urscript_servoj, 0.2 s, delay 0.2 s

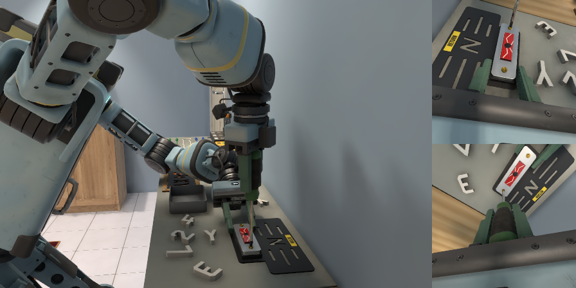R joints -6 130 31 118 -66 66 93, 445 -311 157, 1 1 -100, 74 67 1, 29. L joints 74 1 -62 80 -103 52 -43, 457 -212 20, -8 -86 -50, -99 10 -1, 42. Torso joints 378. Base. Camera 235 -927 381, 22 95 -22, 97 -23 -1
servoj([-0.1108, 2.2673, 0.5414, 2.0593, -1.1500, 1.1452, 1.6253]) # right
rq_move(188) # right
servoj([1.2993, 0.0122, -1.0846, 1.3992, -1.7973, 0.9114, -0.7570]) # left
rq_move(159) # left
set_torso([0.378])
set_base([0.000, 0.000, 0.0000])

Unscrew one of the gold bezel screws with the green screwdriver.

servoj([-0.1698, 2.2060, 0.6259, 2.0672, -1.2052, 1.2038, 0.9627]) # right
rq_move(255) # right
servoj([1.2984, 0.0114, -1.0848, 1.3953, -1.7949, 0.9118, -0.7607]) # left
rq_move(185) # left
set_base([0.000, 0.000, 0.0001])
